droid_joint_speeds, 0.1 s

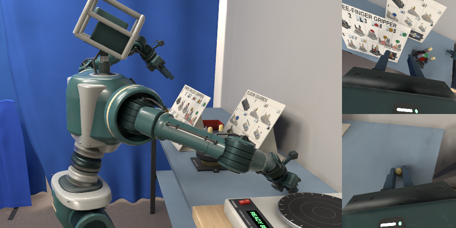R joints 70 59 -94 86 -136 26 47, 625 -338 19, 75 12 -65, 17 -99 1, 19. L joints 117 75 -79 125 -93 82 43, 442 280 366, 70 -13 -70, -17 -99 1, 50. Torso joints 402. Base. Camera -377 -1155 580, 49 84 -23, 87 -50 3

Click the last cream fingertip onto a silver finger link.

[0.48, 0.17, -0.18, 0.32, 0.39, 0.24, -0.21, 1.00, -0.01, 0.03, 0.00, 0.03, -0.01, -0.02, 0.00, 0.55, 0.009, 0.000, 0.000, 0.00]
